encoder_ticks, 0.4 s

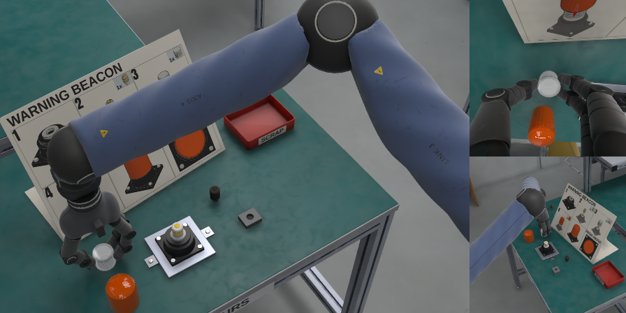R joints 118 -3 -121 85 -60 30 -90, 781 184 36, 0 0 -100, -3 -100 0, 33, tips 0 -28 177, 15 28 178, -15 27 178. Torso joints 446. Camera 89 351 1080, 54 -38 -75, -58 -81 -1
3391,2016,670,3011,1362,2393,1018,33,0,-28,177,15,28,178,-15,27,178,446

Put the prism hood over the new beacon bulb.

3393,2017,672,3011,1361,2396,1018,15,0,2,164,15,5,170,-15,3,169,447
